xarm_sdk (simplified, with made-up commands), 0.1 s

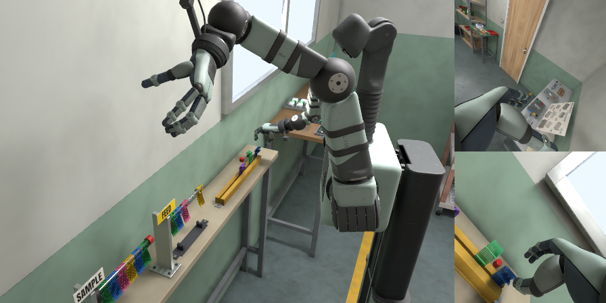R 367 -623 971, 39 -11 -91, 88 -23 41, 38, tips 12 14 104, 20 64 105, 6 64 105, -8 34 55. L 441 419 1549, 79 44 -43, 60 -71 36, 81, tips 13 10 103, 18 -89 104, 3 -89 105, -11 -90 102. Base. Camera 226 963 1774, 16 -86 -48, -98 -19 1
right.set_servo_cartesian([366.9, -623.1, 971.3, 155.9, 0.6, 75.1])
right.set_gripper_position(397)
right.move_thumb(12.2, 14.0, 104.1)
right.move_index(20.4, 64.1, 105.4)
right.move_middle(5.6, 64.3, 105.2)
right.move_ring(-8.3, 33.6, 55.2)
left.set_servo_cartesian([440.9, 419.1, 1549.0, 140.0, -55.7, 74.9])
left.set_gripper_position(850)
left.move_thumb(12.6, 10.3, 103.3)
left.move_index(17.8, -89.0, 104.3)
left.move_middle(3.3, -89.5, 105.3)
left.move_ring(-10.6, -90.1, 102.1)
base.move(0.0, 0.0, 0.0)

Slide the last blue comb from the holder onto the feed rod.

right.set_servo_cartesian([370.1, -623.5, 959.2, 155.8, 0.4, 75.1])
right.set_gripper_position(399)
right.move_thumb(12.3, 14.4, 104.2)
right.move_ring(-8.3, 33.6, 55.1)
left.set_servo_cartesian([440.8, 418.7, 1549.1, 140.0, -55.7, 74.9])
base.move(0.1, 0.0, 0.0)
